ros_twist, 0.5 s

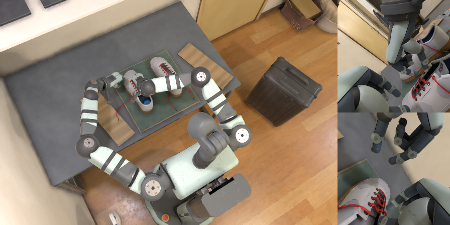R 569 6 893, 7 -13 -99, 100 1 7, 5, tips 13 27 104, 13 52 105, 5 37 62, -8 34 55. L 603 85 926, 5 -29 -96, -27 92 -29, 8, tips 12 -24 105, 13 -54 105, 6 -36 62, -8 -34 56. Base. Camera -30 280 2260, 27 -23 -94, -51 -86 6

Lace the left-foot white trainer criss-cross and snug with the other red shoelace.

right_twist: {linear: {x: -0.003, y: 0.004, z: -0.010}, angular: {x: -0.23, y: 0.01, z: 0.04}}
right_gripper: {position: 0.000}
right_thumb: {thumb_x: 0.000, thumb_y: 0.008, thumb_z: -0.002}
right_index: {index_x: 0.002, index_y: -0.013, index_z: -0.004}
right_middle: {middle_x: 0.000, middle_y: 0.000, middle_z: -0.002}
right_ring: {ring_x: 0.000, ring_y: 0.000, ring_z: 0.000}
left_twist: {linear: {x: 0.000, y: 0.000, z: 0.000}, angular: {x: 0.00, y: 0.00, z: 0.00}}
left_gripper: {position: 0.008}
left_thumb: {thumb_x: 0.000, thumb_y: 0.000, thumb_z: 0.000}
left_index: {index_x: 0.000, index_y: 0.000, index_z: 0.000}
left_middle: {middle_x: 0.000, middle_y: 0.000, middle_z: 0.000}
left_ring: {ring_x: 0.000, ring_y: 0.000, ring_z: 0.000}
cmd_vel: {linear: {x: 0.000, y: 0.000}, angular: {z: 0.000}}
